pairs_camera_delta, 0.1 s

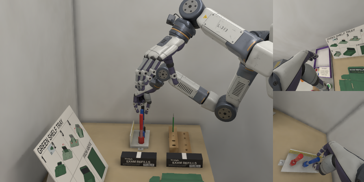R 26 93 1767, 0 96 27, -91 -11 40, 16, tips 15 25 125, 16 69 126, 6 43 74, -10 40 66, -22 39 59. L 60 -23 1066, 0 96 27, 92 -11 38, 96, tips 15 12 123, 21 -106 124, 4 -106 125, -13 -107 122, -28 -104 102. Base. Camera 718, 0 -96 -27

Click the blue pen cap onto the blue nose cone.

R: position x=+0 y=-5 z=-1 grip=+1 thumb thumb_x=+0 thumb_y=+0 thumb_z=+0 index index_x=-1 index_y=+0 index_z=+0 middle middle_x=+0 middle_y=+0 middle_z=+0 ring ring_x=+0 ring_y=+0 ring_z=+0 little little_x=+0 little_y=+0 little_z=+0 | base forward=+0 left=+0 turn_left=+0.0
